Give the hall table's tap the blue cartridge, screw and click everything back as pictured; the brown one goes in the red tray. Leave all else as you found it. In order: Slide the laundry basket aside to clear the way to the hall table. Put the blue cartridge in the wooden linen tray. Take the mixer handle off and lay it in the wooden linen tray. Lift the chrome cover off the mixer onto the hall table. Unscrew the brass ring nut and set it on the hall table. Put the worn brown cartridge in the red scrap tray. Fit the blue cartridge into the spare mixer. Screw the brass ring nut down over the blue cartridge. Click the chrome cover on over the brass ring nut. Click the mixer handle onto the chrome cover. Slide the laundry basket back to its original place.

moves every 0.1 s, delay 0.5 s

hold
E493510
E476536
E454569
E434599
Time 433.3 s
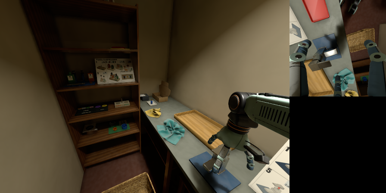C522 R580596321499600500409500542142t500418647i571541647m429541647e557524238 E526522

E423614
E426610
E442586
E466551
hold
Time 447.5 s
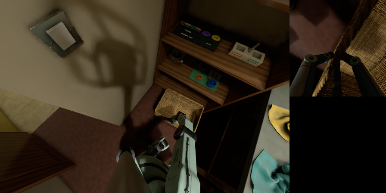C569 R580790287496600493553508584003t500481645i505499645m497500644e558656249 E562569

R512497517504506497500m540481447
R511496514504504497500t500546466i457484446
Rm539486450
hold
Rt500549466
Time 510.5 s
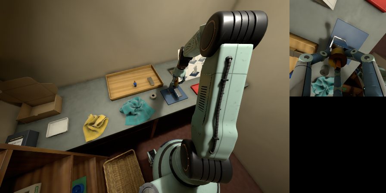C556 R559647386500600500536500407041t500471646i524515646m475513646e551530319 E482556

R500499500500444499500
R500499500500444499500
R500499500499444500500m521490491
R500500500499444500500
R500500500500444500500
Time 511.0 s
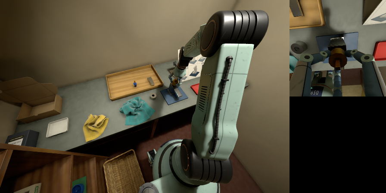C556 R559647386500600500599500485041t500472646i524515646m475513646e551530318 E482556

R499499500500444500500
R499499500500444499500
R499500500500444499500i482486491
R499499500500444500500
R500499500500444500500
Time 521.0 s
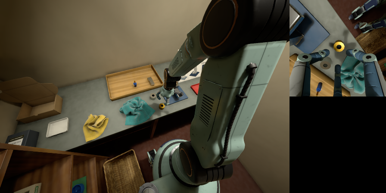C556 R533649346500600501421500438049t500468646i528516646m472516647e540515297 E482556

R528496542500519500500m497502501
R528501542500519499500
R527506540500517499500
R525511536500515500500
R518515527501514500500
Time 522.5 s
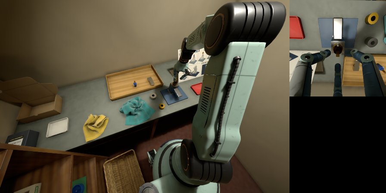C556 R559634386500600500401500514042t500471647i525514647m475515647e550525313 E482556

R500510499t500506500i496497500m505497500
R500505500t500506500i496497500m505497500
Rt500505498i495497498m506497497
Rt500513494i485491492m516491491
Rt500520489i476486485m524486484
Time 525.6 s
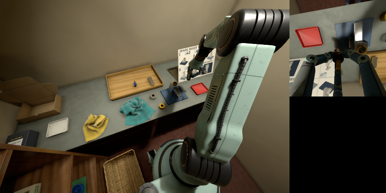C556 R587632389500600500405500531024t500481646i518510646m483510646e561528316 E482556

R540530504500506499500i479489489m520489489
R530537503501506499500t500518491i477488486m522488486
R519538502501506499500t500520490i475486484m525486485
R509533501500505499500t500521489i474486483m526486483
R503522500500503500500
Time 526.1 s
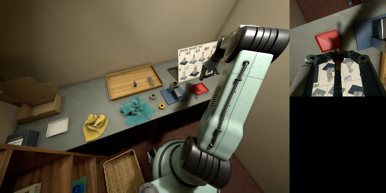C556 R615636392499600500411499545024t500481646i518510646m483510646e576539321 E482556

R500510500t500518491i476487486m523487486
Rt500514493i481490489m518490490
hold
hold
R500512500
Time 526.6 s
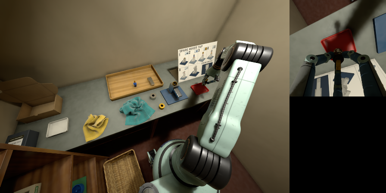C556 R626654394500600499415500553023t500482646i518510646m483510646e586553327 E482556

R500524500
R500528500
R500524500t500511495i485492493m514492493
R500519500t500504499i495497498m505497498
R500512500t500499500i501500500m499500500
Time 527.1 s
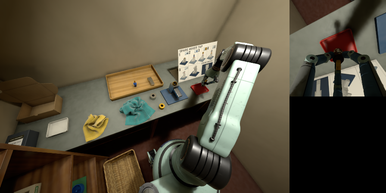C556 R627656394500600500416500554024t500481646i518511646m483510646e586555328 E482556

R500506500t500497500i503501500m498501500
Rt500495500i504502500m496502500
R500500500t500491500i507504500m493504500
Rt500493500i504503500m494503500
Rm497502500
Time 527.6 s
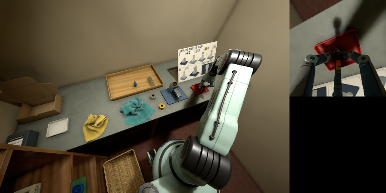C556 R626669394499600500416500554026t500481647i519511646m482511647e588561330 E482556

hold
R500492500
R500478500
R497464500
R492455500500501500500
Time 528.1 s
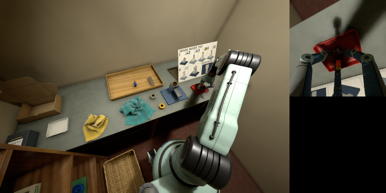C556 R626670394500600500416500554042t500471647i525515647m475514647e588562331 E482556

R483452501500502500500
R471456502500502500500
R460465503499503500500
R452475504499504500500
R447485504500504500500
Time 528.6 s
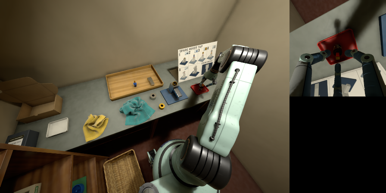C556 R626658394500600500416500554042t500471647i525515647m475515647e586557329 E482556

R445493504500504501500
R444497504500504501500
R444499503500505501500
R445500503500505500500
R445500504500505500500
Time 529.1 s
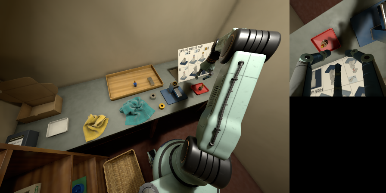C556 R606639395501600500419500559042t500471647i525515647m475515647e575541324 E482556

R443500504500505501500
R444500504500505501500
R445500504500506501500
R444501503500506501500
R444500503500506501500
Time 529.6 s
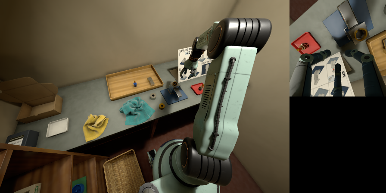C556 R576638396501600500425500566042t500471647i525515647m475515647e560534322 E482556

R444500504500506501500
R445500504500505500500
R444500504500505500500
R445500503500505501500
R444501504500505501500
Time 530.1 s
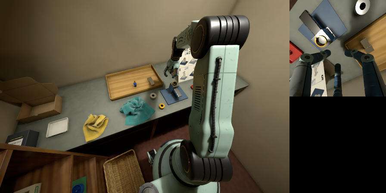C556 R545638398500600500432500573042t500471647i525515647m475515647e546533322 E482556

R444502504500505501500
R445503503500505501500
R446506503500505501500
R447512504500504500500
R450520504500504500500
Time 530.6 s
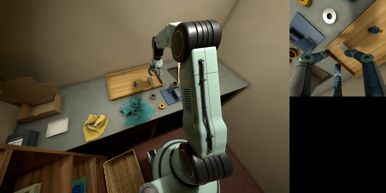C556 R515638399500600500440500580042t500471647i525515647m475515647e533536323 E482556

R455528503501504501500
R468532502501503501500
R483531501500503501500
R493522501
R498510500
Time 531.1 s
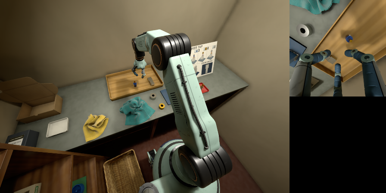C556 R485642401501600500447501585042t500471647i525515647m475515647e518546327 E482556

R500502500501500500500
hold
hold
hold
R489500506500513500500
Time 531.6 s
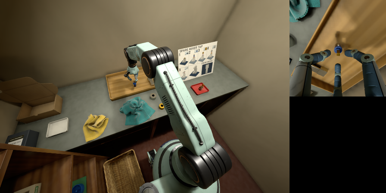C556 R473656401500600499452500588042t500471647i525515647m475515647e510559331 E482556

R477500511500525500500
R473501512500529500500
R476500511500527501500
R486500507500517501500
R495500503
hold
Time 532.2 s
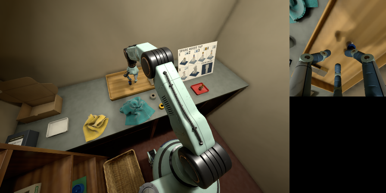C556 R471656403500600500459500591042t500471647i525515647m475515647e508561331 E482556

hold
R500511500500493500500
R500522500500485500500t500505500i496497500m504497500
R500527500500483500500
R500523500500486500500t500505500i496497500m504497500
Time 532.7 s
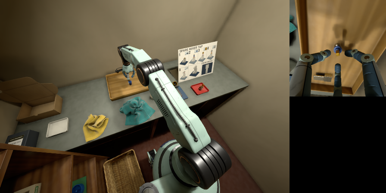C556 R461656407500600500495500600042t500471647i525515647m475515647e504574334 E482556

R500518500500492500500t500505500i496498500m505497500
R500512500t500505500i496498500
R500506500t500505500i496498500m505498500
Rt500501500i499499500m501499500
Rt500508496i489494494m511494494
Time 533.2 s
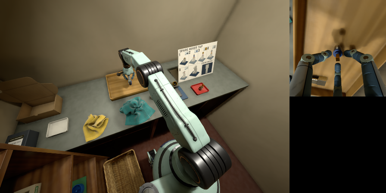C556 R461664407500600500478500598036t500474647i523513647m478513647e503578334 E482556

Rt500516492i480488488m521488488
Rt500521489i474485483m526485483
hold
R500499500
R500493500
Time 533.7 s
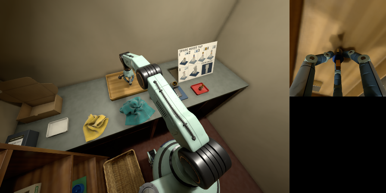C556 R461669407500600500471500596027t500479647i519511647m481511647e503582335 E482556

R500486500500499500500
R500474500500497500500
R502464499500494500500
R506454498500492500500
R512450497500490499500
R523451495500488499500
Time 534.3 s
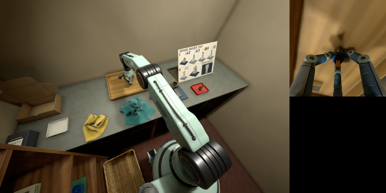C556 R461668407500600500471500596023t500481646i518510646m483510646e503581335 E482556

R532458493500486500500
R542468491499485500500
R549478489499485500500
R552488489500484499500
R554494488500484499500
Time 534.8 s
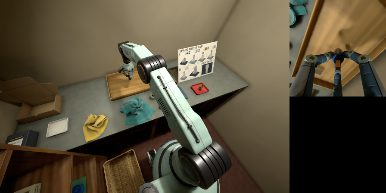C556 R464648406500600500460500591023t500481646i518510646m483510646e505567332 E482556

R554498488499483499500
R554499488499483500500
R554500488500483500500
R555499488500483499500
R555499487499484499500
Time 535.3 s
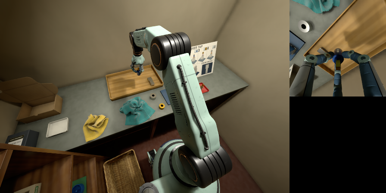C556 R487632401500600501436499576023t500481646i518510646m483510646e519543325 E482556

R554500488499484499500
R554501488500485499500
R553502488500486499500
R552503488500487499500
R551505488499488499500
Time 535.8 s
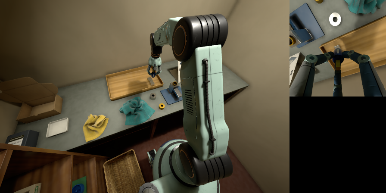C556 R517632395499600501415499552023t500481646i518510646m483510646e533531319 E482556

R540508491500489499500
R528510494500491500500
R514506497500495500500
hold
R500500500500500499500
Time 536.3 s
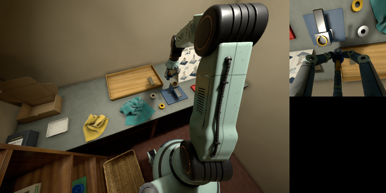C556 R546633389500600500404500527023t500481646i518510646m483510646e545526314 E482556

hold
hold
R500506500
R499511500500501500500
R499511500
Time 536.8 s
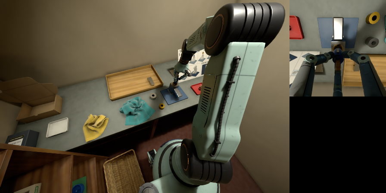C556 R560636386499600500401499514023t500481646i518510646m483510646e551526314 E482556

R500508500500501500500
R500506500
R500505500
R500504500
hold
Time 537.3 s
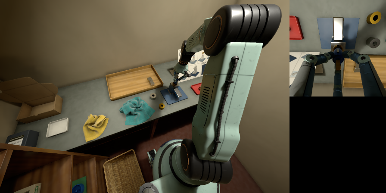C556 R559639386500600500401500515023t500481646i518510646m483510646e551527315 E482556

hold
hold
R500504500
R500509500
R500511500500499500500
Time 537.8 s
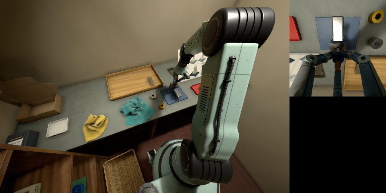C556 R559642386500600500401500516023t500481646i518510646m483510646e551528317 E482556

R500508500500498500500
R500504500
hold
hold
hold
R500500500t500510495i487492493m513493493
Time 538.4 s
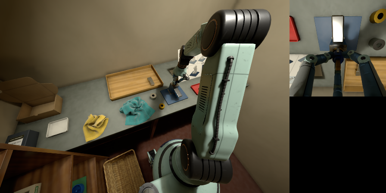C556 R559645386500600500401500515023t500481646i518510646m483510646e551529318 E482556

R500501500t500501500i499500500m501500500
Rt500498500i502501500m498501500
Rt500496500i503502500m497502500
R500500500t500489500i509505500m491505500
R500497500t500484500i513508500m486508500
R500486500t500488500i509506500m489506500
R500474499500499500500t500495500i505503500m494503500
R498464495500495500500t500499500
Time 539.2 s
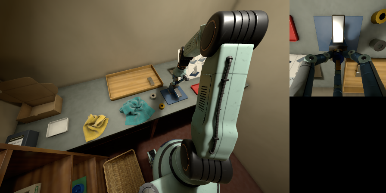C556 R559646386500600500401500514028t500479646i520511646m481511646e551530319 E482556

R493461490500490500500
R484470477500487500500
R476482466499485500500
R472492460499483500500
R471497458499481500500
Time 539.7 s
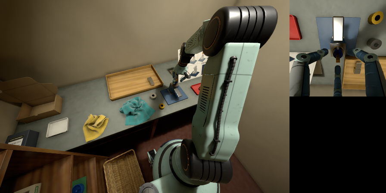C556 R559639386500600500401500512057t500464646i531518646m469518646e551527316 E482556

R471503458500480500500
R472509460500480500500
R475519464499480500500
R478529468499480500500
R483539475499481501500
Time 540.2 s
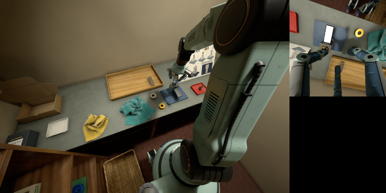C556 R549627370500600500401500485057t500464646i532518646m468518646e546516300 E482556

R488544482499482501500
R492547489500483500500
R495544494500485500500
R498536497500487500500
R499528498500489500500
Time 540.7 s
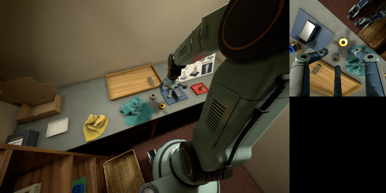C556 R535637350501600501414501449057t500464646i532518646m468518646e542511290 E482556

R500515499500493500500
hold
hold
R500511500
R499522500t500505500i496498500m504498500
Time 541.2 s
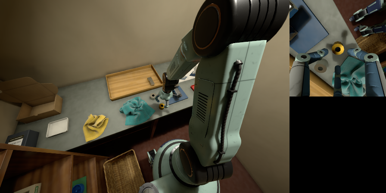C556 R532660345500600500432500427057t500464646i532518646m468518646e538519304 E482556

R499525500
R500522500t500505500i496498500m504498500
R500517500t500505500i496498500m504498500
R500512500t500505500i497498500m504498500
R500506500t500499500i497498500m504498500
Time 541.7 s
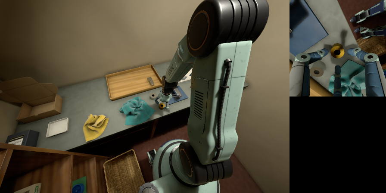C556 R532666345500600500435500424057t500464646i532518646m469518646e537523309 E482556

Rt500501500i501500500m501500500
Rt500507498i493496498m508495497
Rt500514495i485492494m515491493
Rt500518493i479488491m520487490
hold
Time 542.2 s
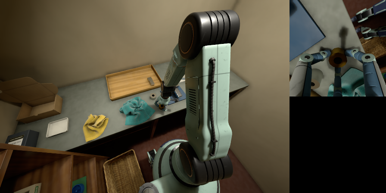C556 R532675345501600500435500424044t500471647i526515646m474515647e536530317 E482556

R500499500i481489491
R500494500
R500487500
R500475500500498501500
R501464500500496500500
R502454501500495500500
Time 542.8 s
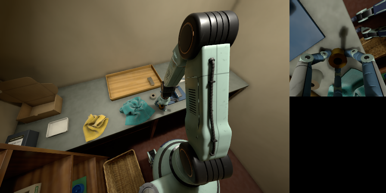C556 R532675345501600500435500424041t500472646i524514646m475515646e536530318 E482556

R502449504500494500500
R504447508500493500500
R508447511500493500500
R512451517499493500500
R516456523499492500500
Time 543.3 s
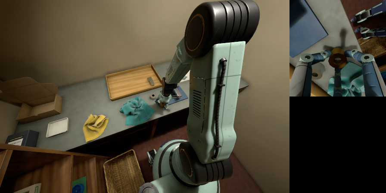C556 R532665345500600500437500422041t500472646i524515646m475514646e537523310 E482556

R521466532500492500500
R525476538500492499500
R529487543500493499500
R530497545500493500500
R530503544500493500500i482488492
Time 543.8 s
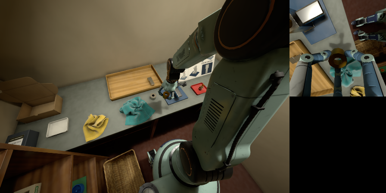C556 R536637350500600500447500415041t500472646i524515646m475514646e541512291 E482556

R528506541500494499500
R522511532501495499500
R514513521501496500500
R507509510501497500500
R502503503
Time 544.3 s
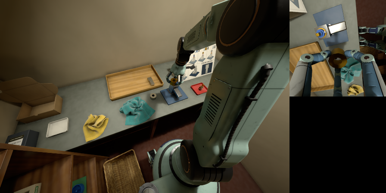C556 R549626371500600499460499408041t500472646i524515646m475514646e546515299 E482556

hold
hold
R500510499
R500520499
R500522500
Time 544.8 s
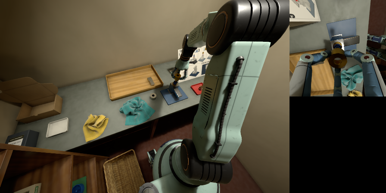C556 R559631386500600499469499405041t500472646i524514646m475514646e550524312 E482556

R500519500
R500512499
hold
hold
hold
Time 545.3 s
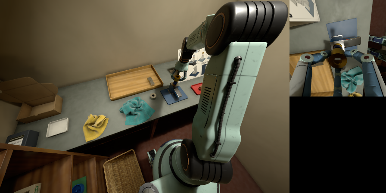C556 R559635386500600500469500405041t500472646i524514646m475514646e550525314 E482556

R500507500
R500514501
R500513501
R500509500
hold
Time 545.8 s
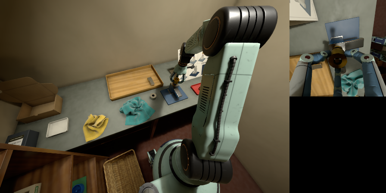C556 R559641386500600500469500405041t500472646i524514646m475514646e551527316 E482556

R500501500
hold
hold
R500500500500523500500
R500501500500547500500
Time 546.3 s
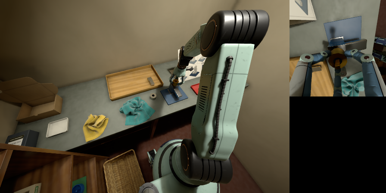C556 R559646386500600500469500405041t500472646i524514646m475514646e551530318 E482556

R500501500500555500500
R500501500500556500500i482488491m518486491
R499501500500556500500
R499501500501555501500
R500501500501555501500
R500501500500556500500
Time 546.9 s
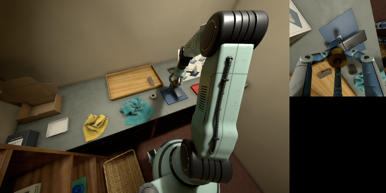C556 R559646386500600500431500427041t500472646i524514646m475515646e551530319 E482556

R500502500500556500500
R500502500500556501500
R500501500500555501500
R500502500500556500500
R500502500500555500500
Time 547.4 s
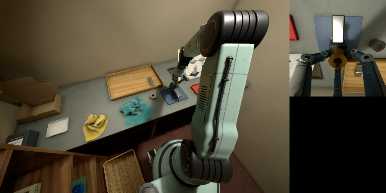C556 R559646386500600500403500523040t500472646i524514646m475514646e551530318 E482556

R500501500501555500500
R500501501501556500500
R500501501500556501500
R500501500500555501500
R500501500501555500500
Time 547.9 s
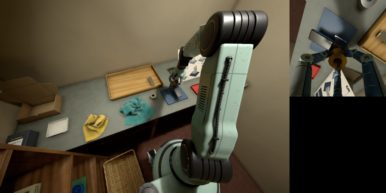C556 R559646386500600500472500596040t500472646i524514646m475514646e551530319 E482556

R500501500501555500500
R500501500500556500500
R500501500500557500500
R500501500500555500500
R500500500501556500500
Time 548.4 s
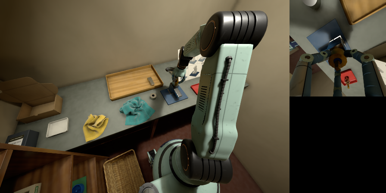C556 R559646386500600500569500572040t500472646i524514646m475514646e551530319 E482556

R500500500501556500500
R500499500500556500500
R500498500500555500500
R500496500500556500500
R500495500500551500500
